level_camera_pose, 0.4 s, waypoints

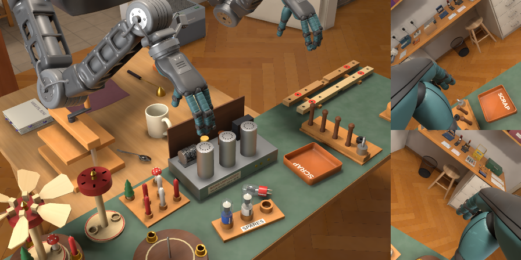R -31 599 846, 0 100 0, 64 0 -77, 96, tips 15 -12 123, 21 106 124, 4 106 125, -13 107 122. L 260 639 1252, 0 100 0, -64 0 77, 96, tips 15 12 123, 21 -106 124, 4 -106 125, -13 -107 122. Base. Camera 1770, -2 61 80, 100 4 0
R492650462500600500564500423096t500500500i500500500m500500500r500500500 L565660563500600500436500577096t500500500i500500500m500500500r500500500 B500500500

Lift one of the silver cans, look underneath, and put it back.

B500540435
